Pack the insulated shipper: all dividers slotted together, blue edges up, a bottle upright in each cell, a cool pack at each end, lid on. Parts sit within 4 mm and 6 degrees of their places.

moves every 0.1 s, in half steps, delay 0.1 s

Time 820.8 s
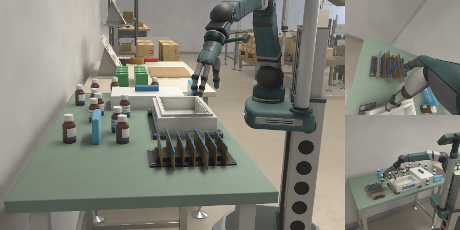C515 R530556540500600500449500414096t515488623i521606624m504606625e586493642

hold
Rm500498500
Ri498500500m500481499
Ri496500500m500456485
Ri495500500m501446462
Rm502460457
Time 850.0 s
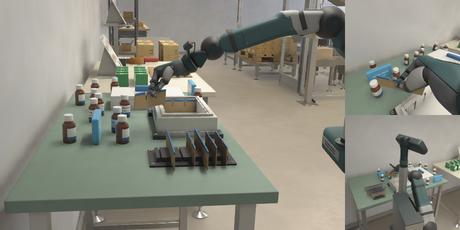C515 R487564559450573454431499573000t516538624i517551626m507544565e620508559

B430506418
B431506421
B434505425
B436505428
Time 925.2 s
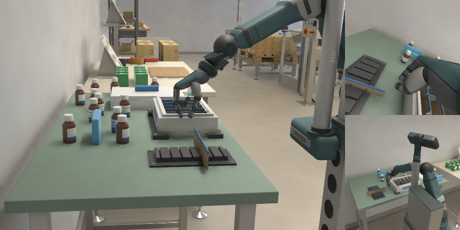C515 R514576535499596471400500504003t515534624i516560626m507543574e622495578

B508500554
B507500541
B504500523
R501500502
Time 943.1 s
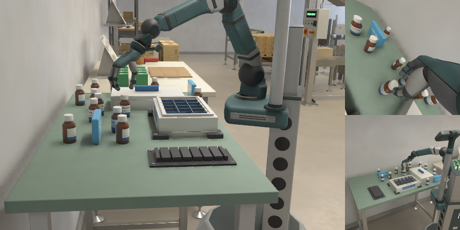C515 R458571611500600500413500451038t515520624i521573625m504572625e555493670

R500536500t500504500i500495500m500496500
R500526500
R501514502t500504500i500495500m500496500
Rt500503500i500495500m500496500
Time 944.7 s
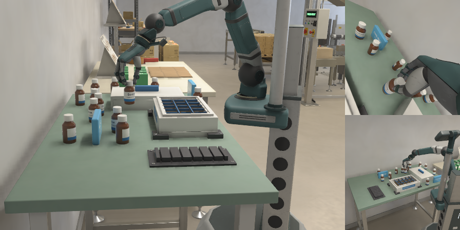C515 R464563611500600500414500449021t515527624i521563626m504563625e559490671

R591462493500488500500t501512497m500497499
R598478493500488500500i499491497
R602490491501488497500
R603496490501486497500
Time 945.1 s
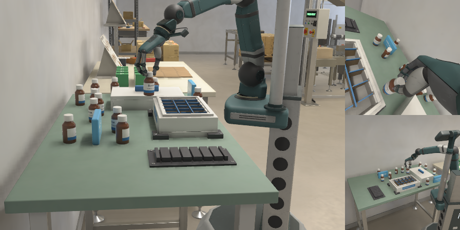C515 R486556609499600500419499441021t515527624i521562626m504563625e578484680

R603500490502484499500
R604500491500484500500
R603500490499484498500
R600500489501482497500
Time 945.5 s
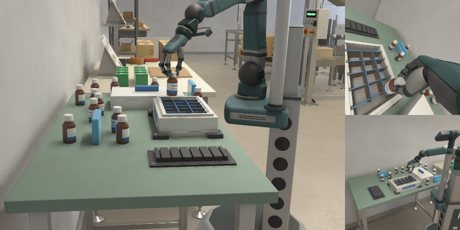C515 R505556608499600500426499433021t515527624i521562625m504563625e587483687

R584500490501484497500
R564500492499488498500
R536500493
Rt502510498i500492498
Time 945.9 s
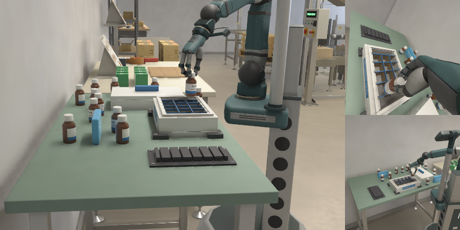C515 R521556607500600499433499426021t515527624i521562625m504563625e595484695

R505500497502498499500t501509498i500493498
Rt501508498m501498499
hold
hold
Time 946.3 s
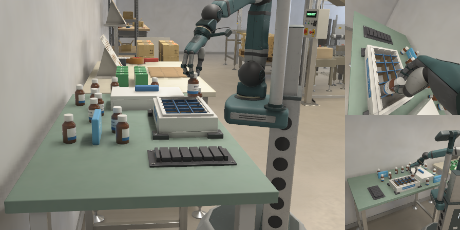C515 R522556607500600500434500425021t515527624i521562626m504563625e595484695

R498512497497504499500
R498522497496506498500
R498524497
R500520500
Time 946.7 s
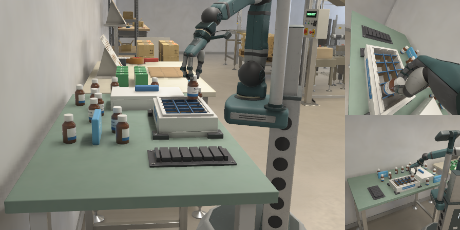C515 R521560606501600498432500427021t515526624i521562626m504563625e594484694

R500516500
R500518500
R500530500
R501542502
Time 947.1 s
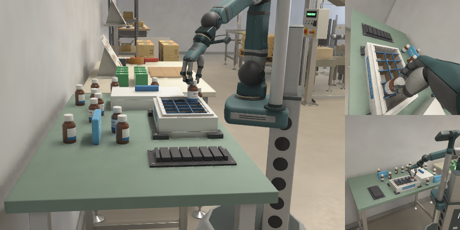C515 R521564606501600498432500427021t515526624i521562626m504563625e593483694

R498544501
R498538501
R500526500
R500512500t501507499i500495499m500499500
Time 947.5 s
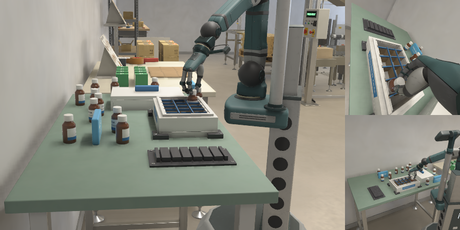C515 R521572606501600499432500427021t515526624i521562626m504563625e591483691

R500504500t500502500i500498500
R501502502t500499500i500501500m500501500
Rt500497500i500503500m500503500
Rt500496500i500504500m500505500
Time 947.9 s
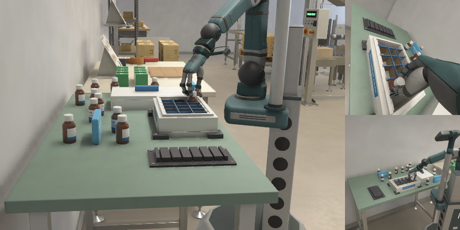C515 R521573606501600498432500427024t515525624i521563626m504564625e591483690

hold
Rt501500500i500505500
Rm500501500
Rm500501500
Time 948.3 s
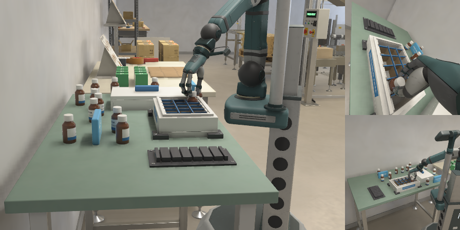C515 R521573606501600498432500427031t515523624i521569626m504569625e591483690

Rt500501500
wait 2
R496474498t500497500i500503499m500503500
R487452492
R460460471500502500500m500503500
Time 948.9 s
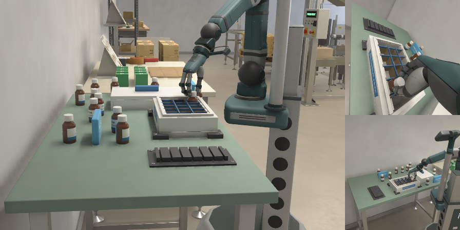C515 R521570606501600498432500427034t515522624i522572625m504571625e591483691

R428482449500504500500
R411498437500504500500
R410500439501504502500
R411500441499504503500
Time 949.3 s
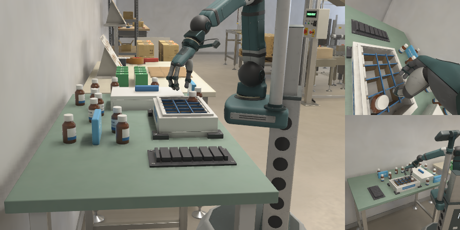C515 R506566595501600499430500429037t515521624i522573625m504573625e578485677

R412502438
R410504439498504501500
R410504439
R410504439499502503500
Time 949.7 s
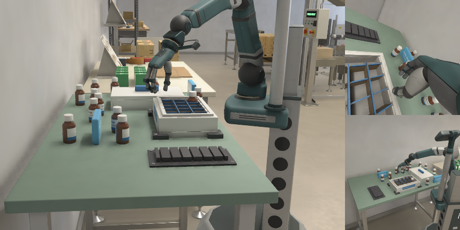C515 R489566583501600500428500430037t515521624i522573625m504573625e567489666

R412504438499502503500
R412506438
R413508440
R428512452498502501500
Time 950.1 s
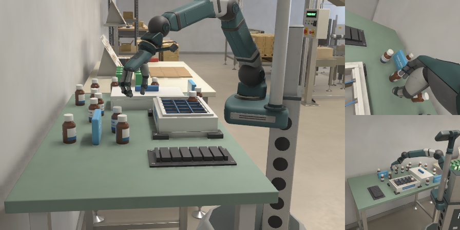C515 R470567570501600500427501431037t515521624i522573625m504573625e552501653

R448514465
R472508483
hold
hold
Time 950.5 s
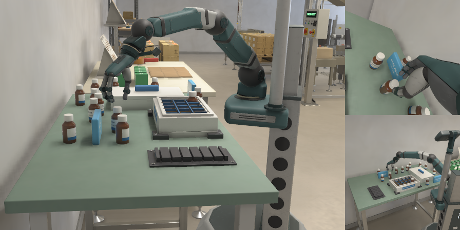C515 R459570562501600500426501432037t515521624i522573625m504573625e542512645

R500498500
hold
R500500500500500500500
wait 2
R501516502
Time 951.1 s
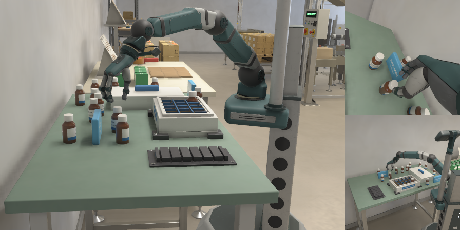C515 R458570562500600500426500432037t515521624i522573625m504573625e542512645

R503530501
R502536499
R500532500t500506500i500496500m500495500
R500522500
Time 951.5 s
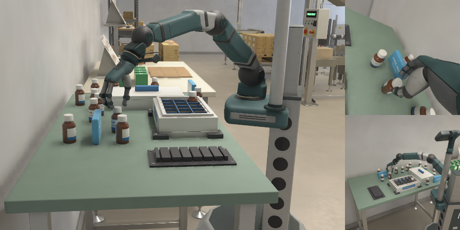C515 R459576562500600500426500432037t515521624i522573625m504573625e542513645

R500512500t500506500m500495500
Rt500505500i500496500m500495500
Rt500504500m500495500
Rt500499500i500497500m500495500
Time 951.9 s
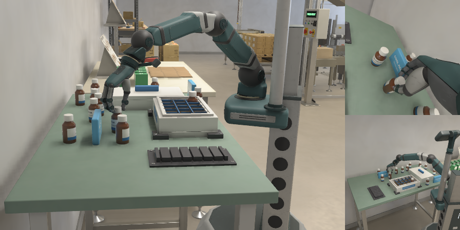C515 R459578562500600500426500432024t515528625i522568625m504566625e541513644

Rt500499500i500496501m500500499
Rm500501499
Ri500495500
Rt500505499i499498499m500498500
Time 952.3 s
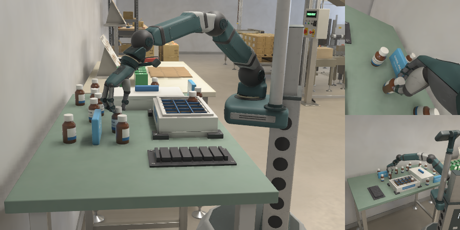C515 R459578562500600500426500432024t515526625i522564626m504566625e541513644

Rt500509498i499496498m500497500
Rt500508498i499497499
Ri500496498
Rt501508498i500495499m500497499
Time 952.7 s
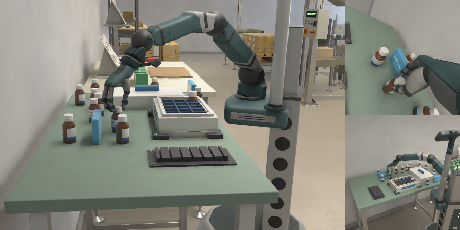C515 R459578562500600500426500432022t515528624i521564626m504565625e541513644

Rt501509498i500494498
hold
R501496502
R501474502
R507446503500498500500
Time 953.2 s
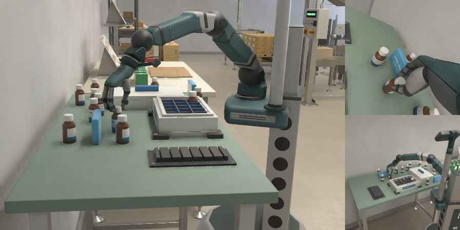C515 R459578562500600500426500432021t515528624i521564625m504565625e541513644

R525424512
R544416524500498500500
R566426535500496500500m500496499
R583448543t501510498i500494499
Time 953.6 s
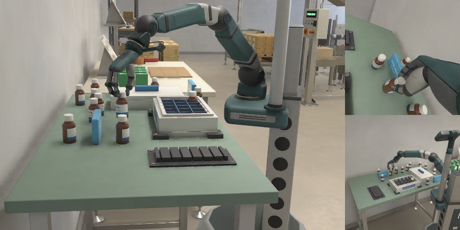C515 R464564565500600500427500431021t515528624i521564625m504565625e546506648

R594470548502494499500t501512497i500493498
R599484552502494499500m500495498
R601494551502494499500
R601498551502494499500i499493498
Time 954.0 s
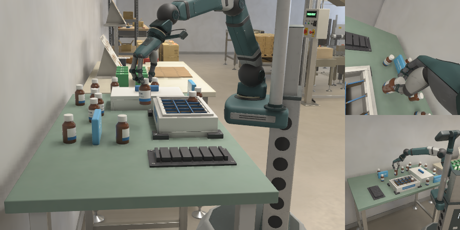C515 R483556575499600500430499429021t515528624i522563625m504565625e562492661

R601500551502492499500
R602500550502492499500
R602500550502492499500
R598500548501490497500
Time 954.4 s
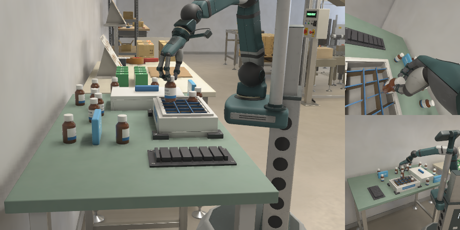C515 R507556587499600499435499424020t515528624i521563625m503564625e581484679

R584500541502492499500
R563500530502494499500
R536500515
R514500503502498499500
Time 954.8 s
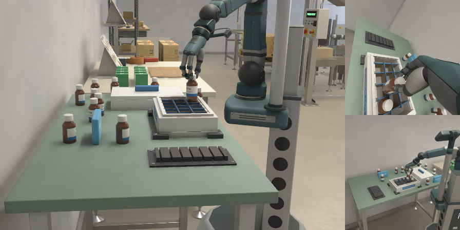C515 R521556595499600499439499421020t515528624i521563625m503564625e589483689

Rt500510498i499494499
Rt500508498i499495499m501496499
hold
hold
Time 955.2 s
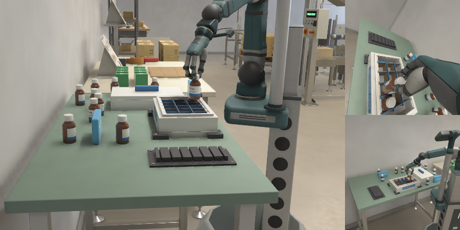C515 R523556596500600500440500420021t515528625i521564625m504564625e590483690

R499512498501496502500
R499524496501494504500
R499526496
R500520500501498502500
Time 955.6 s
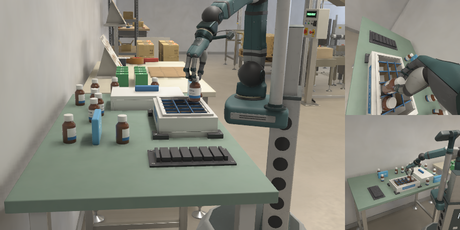C515 R523559595498600500441499419021t515528624i521564625m504564625e589483689

R501516502
R500518500
R500530500
R500542500
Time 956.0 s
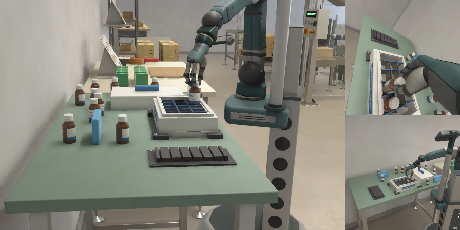C515 R523564595498600501442499418021t515528624i521564625m504564625e588483687

R500544500
R500538500
R501526502
R500512500t500506499i500496499m500497499
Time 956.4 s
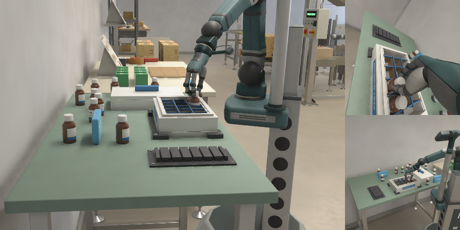C515 R523572595498600501442499418021t515528624i521564625m504564625e586483685

R500504500t500502500i500499500m500499500
R500502500t500499500i500501500m500501500
Rt500497500i500503500m500503500
Rt500496500i500505500m500505500
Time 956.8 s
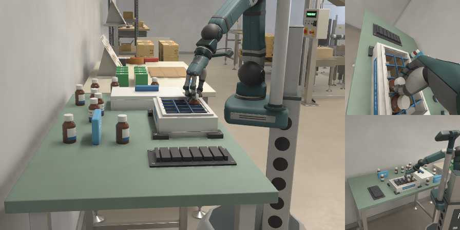C515 R523573595498600501442499418023t515527625i521564626m504565626e586483684

hold
Ri500503500
Rt500500499
hold
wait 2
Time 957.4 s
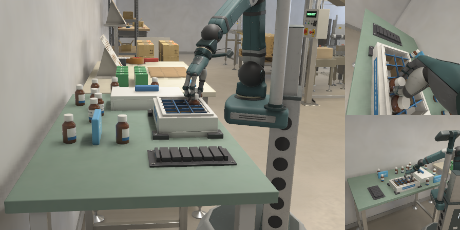C515 R523574595498600501442499418031t515524624i521569626m504570626e586483684

hold
R494474502500502500500t500497501i500503500m500503500
R483452504500504500500
R448458512500512500500
R411480520500520500500
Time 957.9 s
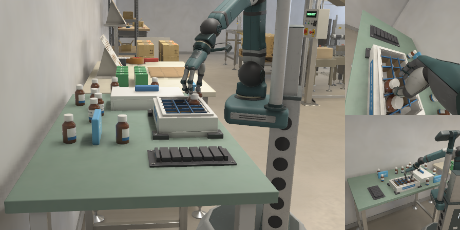C515 R520567596498600500440499420036t515521625i521572626m504572626e587483685

R390496522500524500500
R387500524500524500500
R386502527500522500500
R385504530500522500500
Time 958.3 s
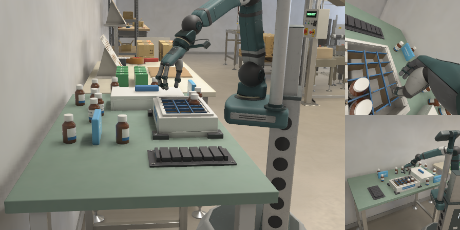C515 R498566600499600501427500431037t515521625i521572626m504573626e580484679

R385504530498520501500
R385502530498518501500
R387502529498518501500
R386504527498518501500
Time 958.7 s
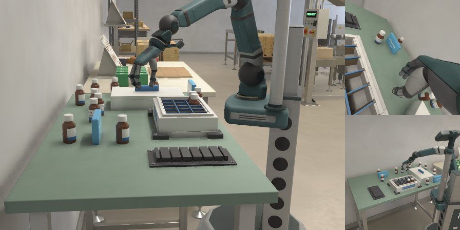C515 R471567605500600500417500444037t515521625i521572626m504573626e564489672

R386504527500516500500
R387504529500514500500
R387506529499514503500
R391508526499514503500
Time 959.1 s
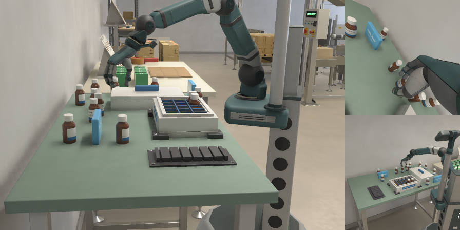C515 R451567610501600501412501453037t515521625i521572626m504573626e552494668

R409512521498510501500
R434516517498508501500
R464510511
hold
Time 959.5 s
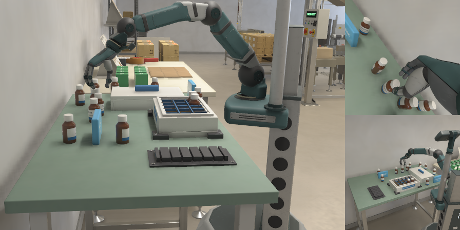C515 R433570614501600500409501459037t515521625i521572626m504573626e538504665

hold
hold
R498500501
hold
hold
